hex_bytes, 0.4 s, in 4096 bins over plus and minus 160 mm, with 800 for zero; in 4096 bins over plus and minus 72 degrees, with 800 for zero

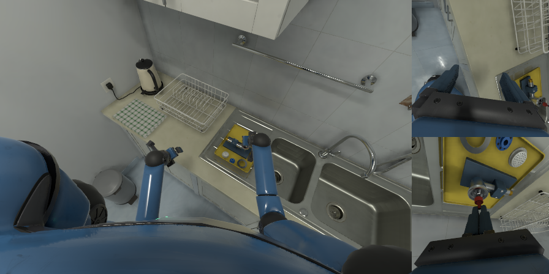R 232 776 472, 1 84 54, -100 0 2, 6. L -175 774 377, 9 86 50, 82 -35 45, 94. Base. Camera 1757, 0 84 54, 100 0 0

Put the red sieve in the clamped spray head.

86A81C8AB800800800FFF800800800800800800000800800800
